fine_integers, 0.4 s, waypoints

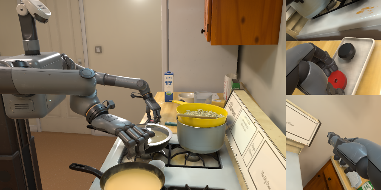R 504 -468 1164, 32 -26 -91, 71 -58 41, 0, tips 66 95 79, 27 81 104, 6 85 110, -16 79 105. L 553 399 921, 1 0 -100, -66 75 -1, 37, tips 17 -20 124, 26 -73 125, 6 -73 125, -13 -41 58. Base. Camera 568 -1065 1507, -5 96 -28, 100 4 -3
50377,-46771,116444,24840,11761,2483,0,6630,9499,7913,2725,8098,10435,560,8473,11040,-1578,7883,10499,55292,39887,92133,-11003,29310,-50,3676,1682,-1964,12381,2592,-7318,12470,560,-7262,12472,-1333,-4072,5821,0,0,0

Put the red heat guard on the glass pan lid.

50382,-46770,116443,24840,11761,2482,0,6618,9498,7907,2746,8110,10439,560,8488,11044,-1618,7895,10504,55338,39562,95030,-10905,29431,-134,2213,1769,-2931,12251,2599,-6792,12384,560,-6738,12343,-1320,-4092,5769,0,0,1
